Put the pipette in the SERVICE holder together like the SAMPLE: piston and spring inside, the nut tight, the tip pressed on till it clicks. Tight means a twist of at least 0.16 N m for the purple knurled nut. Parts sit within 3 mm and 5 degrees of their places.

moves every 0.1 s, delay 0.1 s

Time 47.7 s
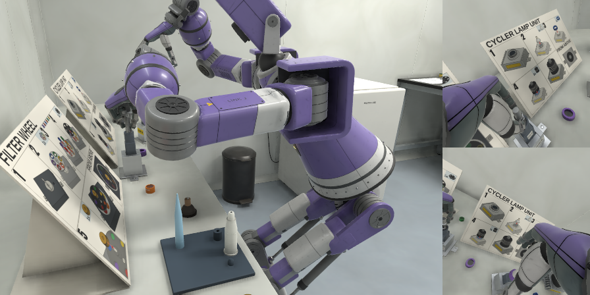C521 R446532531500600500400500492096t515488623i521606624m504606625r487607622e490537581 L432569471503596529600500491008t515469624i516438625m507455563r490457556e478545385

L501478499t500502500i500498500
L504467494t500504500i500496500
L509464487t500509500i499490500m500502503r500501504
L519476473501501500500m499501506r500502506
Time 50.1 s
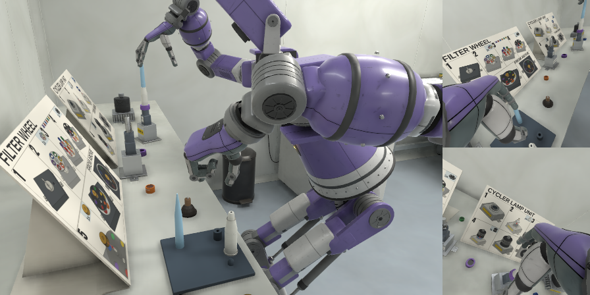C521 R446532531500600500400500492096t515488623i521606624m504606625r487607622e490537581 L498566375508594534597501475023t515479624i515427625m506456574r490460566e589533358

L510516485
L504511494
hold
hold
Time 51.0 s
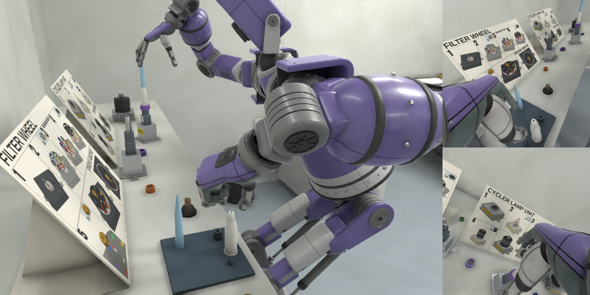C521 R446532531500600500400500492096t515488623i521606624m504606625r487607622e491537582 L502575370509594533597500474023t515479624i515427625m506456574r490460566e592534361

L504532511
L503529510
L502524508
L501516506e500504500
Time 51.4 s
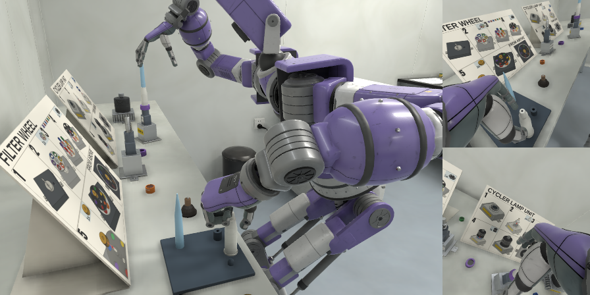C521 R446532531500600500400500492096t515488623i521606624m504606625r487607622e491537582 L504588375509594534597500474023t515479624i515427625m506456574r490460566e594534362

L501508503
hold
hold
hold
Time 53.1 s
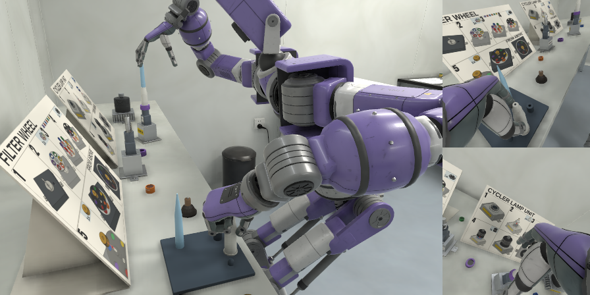C521 R446532531500600500400500492096t515488623i521606624m504606625r487607622e490537581 L504592376509594533597500474009t515470624i515436625m507456571r490459563e594535362

L500485500m500500497r500500497
L498472503m500500497r500500497
L494460508m500500497r500500497
L486459518500499500500
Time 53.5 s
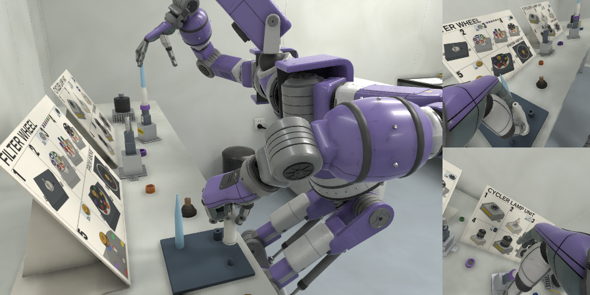C521 R446532531500600500400500492096t515488623i521606624m504606625r487607622e490537581 L503584377509594533597500474009t515470624i515436625m507456568r490459560e595534362

L477467530500498500500m500500497r500499498e481493488
L471477539e472495482
L467482544500498500500e463496478
L466484545501497500500m500499498r500499499e456499476
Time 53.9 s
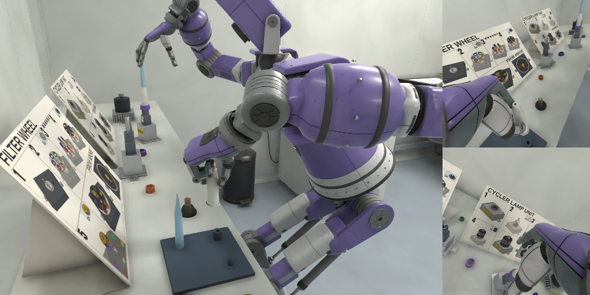C521 R446532531500600500400500492096t515488623i521606624m504606625r487607622e490537581 L494571390509594533597500476009t515470624i515436625m507456564r490458557e588531358

L467485544
L468485543501498500500
L467485544500497500500
L467485543500497501500
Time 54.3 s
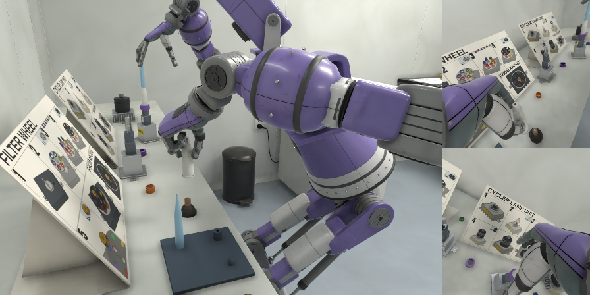C521 R446532531500600500400500492096t515488623i521606624m504606625r487607622e491537582 L480565409508594533598499479009t515470624i515436625m507455563r490458556e565532348

L466484544501497501500
L467484544501497501500
L467485543e419511519
L467485544500498500500
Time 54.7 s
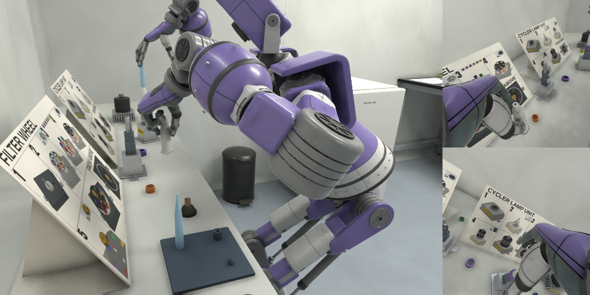C521 R446532531500600500400500492096t515488623i521606624m504606625r487607622e491537582 L466558427506594534599500483009t515470624i515436625m507455563r490458556e530542347

L468485544500497500500
L468485545
L467485544500498501500
L467485543500498501500
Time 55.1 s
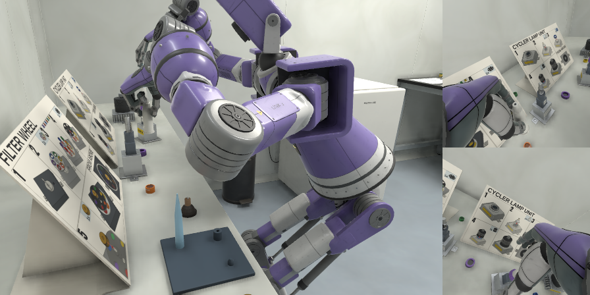C521 R445532531500600500400500492096t515488623i521606624m504606625r487607622e491537582 L452552445506594534599499486009t515470624i515436625m507455563r490458556e500542360

L467485544500497501500e459485543
L468487543e466485542
L469489541500498501500e472487540
L476497532500498500500e480492533
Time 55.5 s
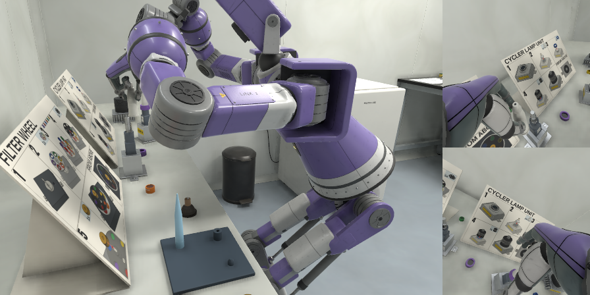C521 R446533531500600500400500492096t515488623i521606624m504606625r487607622e490537581 L438546463504594534599499489009t515470624i515436625m507455563r490458556e483536378

L485506520
L492509509
L497506503501500501500
hold
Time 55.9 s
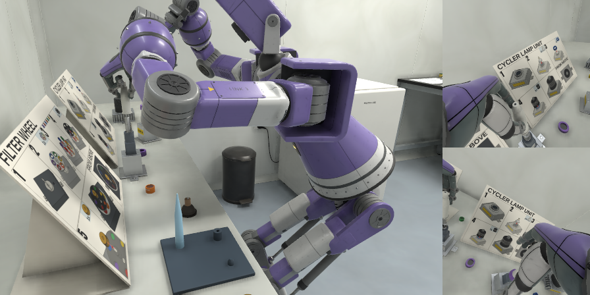C521 R446532531500600500400500492096t515488623i521606624m504606625r487607622e490537581 L432547471504594534600499491009t515470624i515436625m507455563r490458556e477535388

hold
hold
L500501499
L500503499502500501500
L500505499
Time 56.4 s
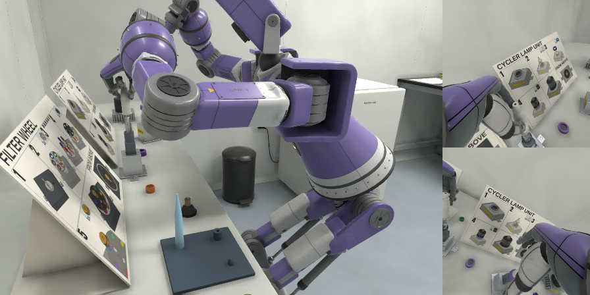C521 R446532531500600500400500492096t515488623i521606624m504606625r487607622e490537581 L432548471503594534600500491009t515470624i515436625m507455563r490458556e477536387

L500505500t500489497i502511497r499499499
L500505500
L500506500
L500506500
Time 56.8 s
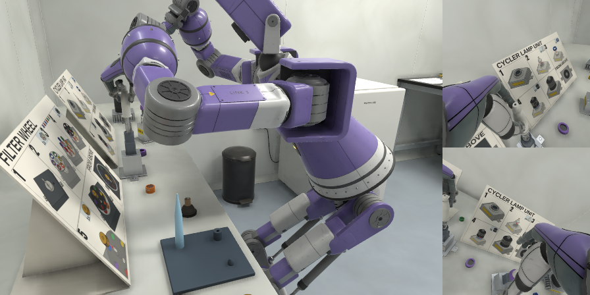C521 R446532531500600500400500492096t515488623i521606624m504606625r487607622e490537581 L432550471502593536600501491009t514470624i516436625m507455563r489457556e477538386

L500505500
L500505500
L500505500
L500505500
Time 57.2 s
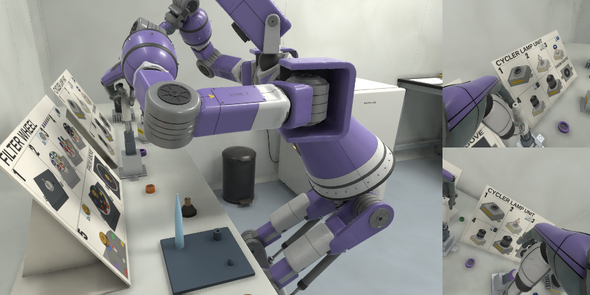C521 R446532531500600500400500492096t515488623i521606624m504606625r487607622e490537581 L432552471502593536600501491009t514470624i516436625m507455563r489457556e478539386

L500505500
L500506500
L500506500
L500505500
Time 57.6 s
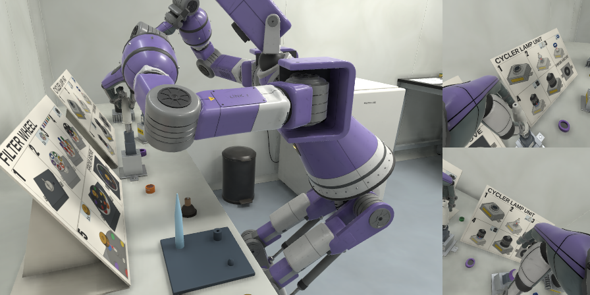C521 R446532531500600500400500492096t515488623i521606624m504606625r487607622e490537581 L432555471502593536600501491009t514469624i516436625m507455563r489457556e478540385

L500505500
L500506500
L500506500
L500507500
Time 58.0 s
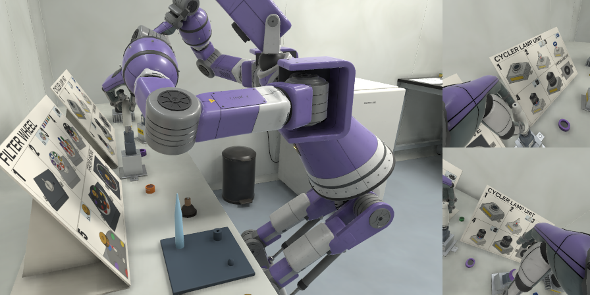C521 R446532531500600500400500492096t515488623i521606624m504606625r487607622e490537581 L432557471502593536600501491009t514469624i516436625m507455563r489457556e478542385

L499506500
L500505500t502489497i501510497
L500505500
L500505500
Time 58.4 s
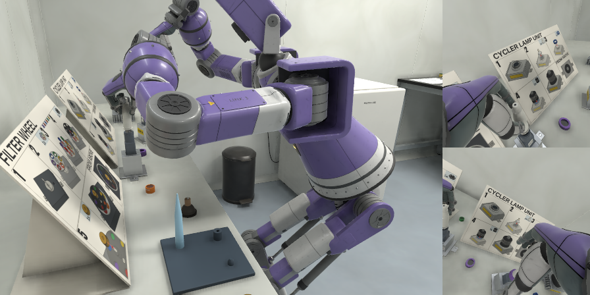C521 R446532531500600500400500492096t515488623i521606624m504606625r487607622e490537581 L432559471502593536600501491009t514469624i515436625m507455563r489457556e478543385

L500505500
L500504500
L500503500
L500502500
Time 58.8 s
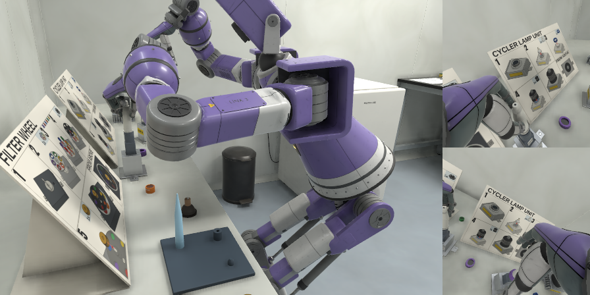C521 R446532531500600500400500492096t515488623i521606624m504606625r487607622e490537581 L432561471502593536600501491009t514469624i515436625m507455563r489457556e478544385

L500502500
L500502500
L500502500
hold
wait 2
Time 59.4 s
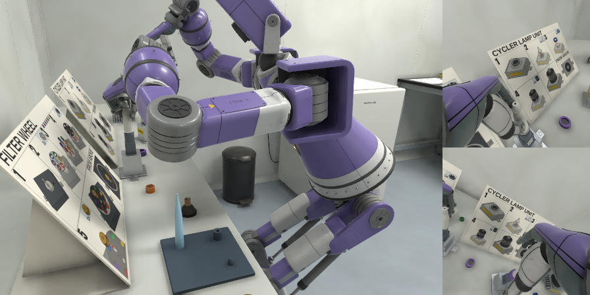C521 R446532531500600500400500492096t515488623i521606624m504606625r487607622e490537581 L432561471502593536600501491009t515469624i515436625m507455563r489457556e479545384

Ri501500500r500492501
Ri502500500m501500500r500462496
Rm502500500r502438470
Ri502500500m502500500r503449450
Rr503476456
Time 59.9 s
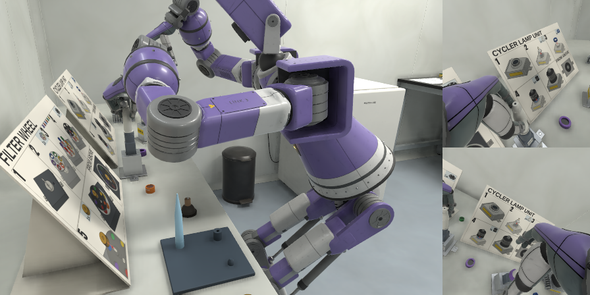C521 R446532531500600500400500492096t515488623i523605624m505606625r488551603e490537581 L432561471502593536600501491009t515469624i515436625m507455563r489457556e479545384

Rr501496476
hold
Rr500501496
Rt500505501i500491501m500494500 Lt501495499i501505499
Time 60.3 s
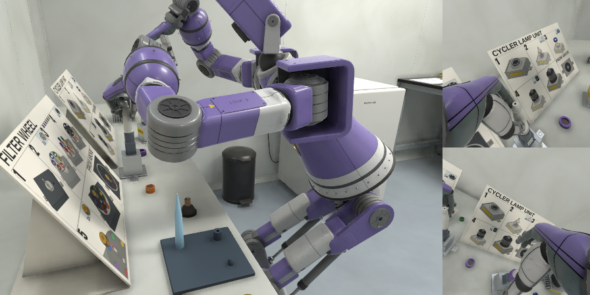C521 R446532531500600500400500492096t515488623i524605624m506606625r490540568e490537581 L432561471502593536600501491009t515469624i515436625m507455563r489457556e479545384

Rt500511501i500486501m500489500 L500501500t499500500i500501500
Rt500512501i500487500m500488500 L500500500t500501500i500499500
Rt500513500i500489500m500488500 Lt500502500i500499500
Rt500512500i500488500m500488500 L500494500t500502500i500498500
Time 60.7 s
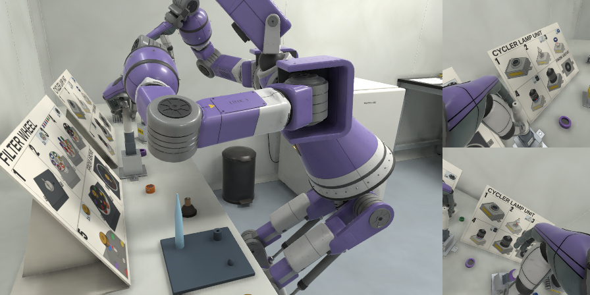C521 R446532531500600500400500492077t515500624i524590625m506594625r490540566e490537581 L432561471502593536600501491011t515471624i515434625m507455563r489457556e479545384

Rt500513500i500494500m500488500 L500485500t500503500i500497500e499488501
Rt500505500i500495500m500494500 L500471500t500507500i500493500m500501504r500502504
Rt500504500i500497500m500495500 L501459499i500495500m500502507r501503506
Rt500503500i500497500m500496500 L506461488499500500500t501505500i500497500m500502507r501503507
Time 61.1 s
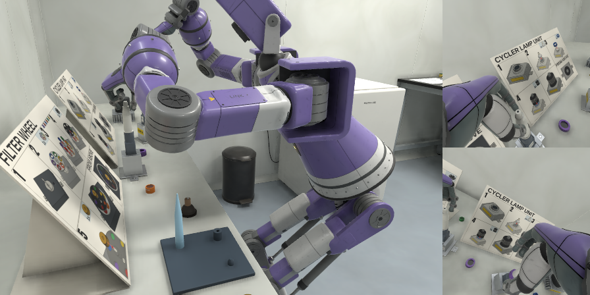C521 R446532531500600500400500492054t515512624i524581625m506582625r490540566e490537581 L432553471502593536600501491019t514476624i515429625m507456565r489458558e478541385

Rt500509499i499495499m500495499r500500499 L515475471498501500500i500499500m499500506r500501506
R499504498499500500500t500501500i500499500m500499500 L521493457498501500500m499499505r500500504
R496512495498499500500t500499500e508502506 L524503451498501500500
R492524492496499499500e516502512 L524508450497502500500m500500502r500500501e535505459
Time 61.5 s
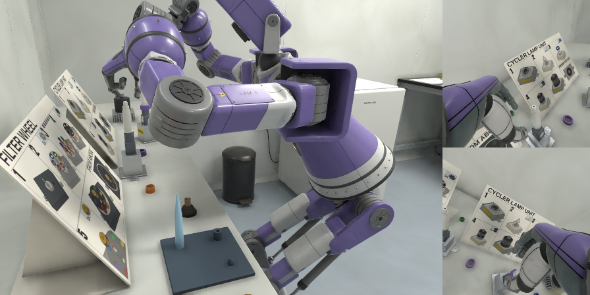C521 R445534530500600499400500492046t515517624i524577625m506578625r490540566e491537582 L438545458502594534599501490023t515479624i515427625m506456573r490460565e482536378

R489535489494498499500r500500501e519505513 L524509450497502500500
R487543486492498499500 L525509451497502500500
R485548485491498499500 L525509451497501499500
R484550484490498499500 L524509450497501499500
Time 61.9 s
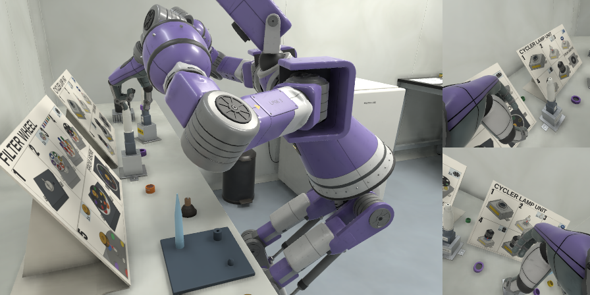C521 R440549525502600490401501489048t515515624i524578625m506578625r490540566e497540586 L449548437502595530599502488023t515479624i515427625m506457574r490460566e499539361

R484550484490498500500 L524509450497501499500
R485550484491497500500 L525509449497502499500
R485549485491497499500 L525509450497502500500
R485548486491498499500 L524509451497501500500
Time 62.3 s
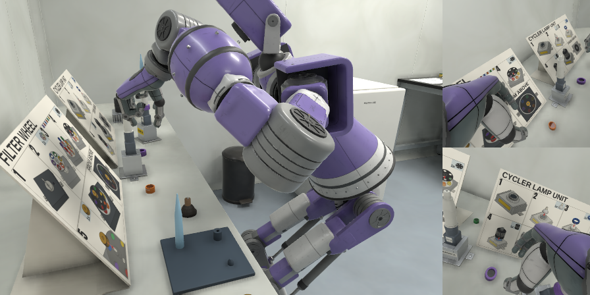C521 R434570518504597478401501485048t515515624i524578625m506578625r490540566e501548588 L459552416503596526599501486023t515479624i515427625m506457574r490460566e522541349

R487547487492499500500 L524509451497501500500
R491539491495499500500 L524508451497501499500
R495529494 L524508450497501499500e560487503
R498517498499500500500 L523510452497502500500e553488508
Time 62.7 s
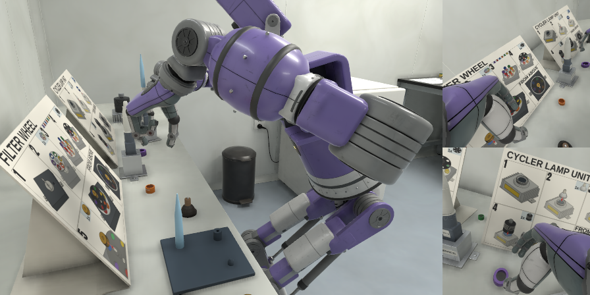C521 R430587513506595469401501483048t515515624i524578625m506578625r490540566e501556587 L469556395503597522599500484023t515479624i515427625m506457574r490460566e550536345

L522513454e547492510
L517515466498501500500
L510516479
L504514490
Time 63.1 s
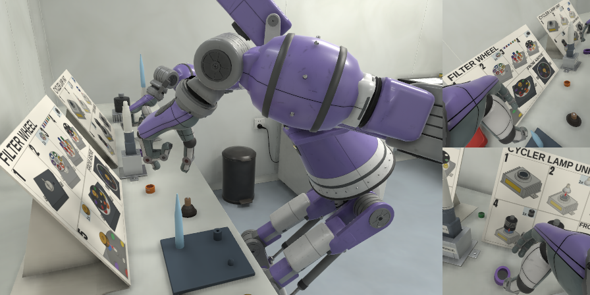C521 R429590513506595468401500483048t515515624i524578625m506578625r490540566e502557587 L477561379503598519598501482023t515479624i515427625m506457574r490460566e569532349

hold
hold
hold
R500509498
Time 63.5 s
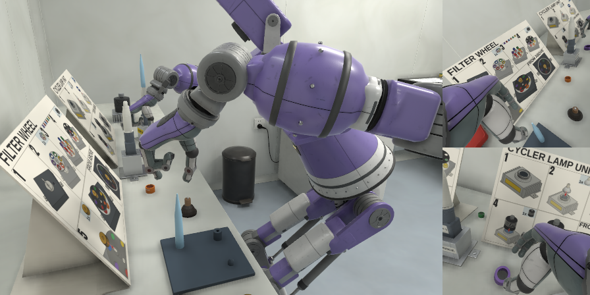C521 R429590513506595468401500483048t515515624i524578625m506578625r490540566e502557587 L478564377503598519598500482023t515479624i515427625m506457574r490460566e571532350

R501519495
R502526493
R502527492
R502522492500500501500
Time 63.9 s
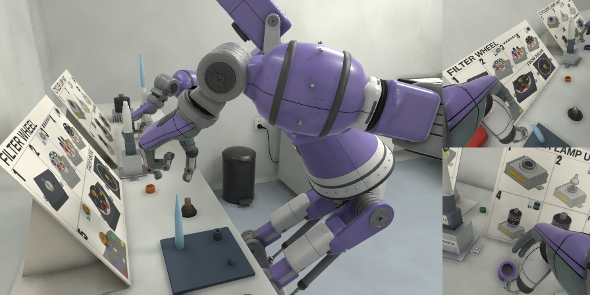C521 R430598511506595468401501483048t515515624i524578625m506578625r490540566e502560586 L478564377503598519598500482023t515479624i515427625m506457574r490460566e571532350

R501516494
R501509497
hold
R500500500
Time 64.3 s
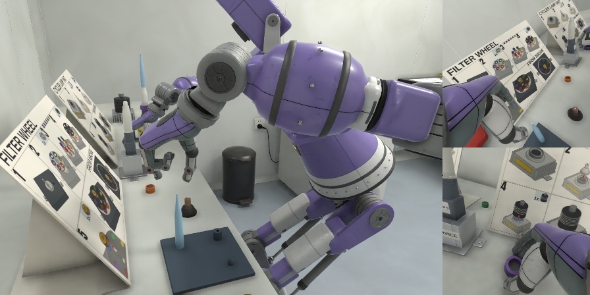C521 R430604509505595468401500483048t515515624i524578625m506578625r490540566e502563585 L478564377503598519598500482023t515479624i515427625m506457574r490460566e571532350

hold
Rt500503500i500497500m500497500
Rt500505500i500495500m500495500
Rt500505500i500495500m500495500
Rt500504500i500495500m500495500
Rt500504500i500495500m500495500
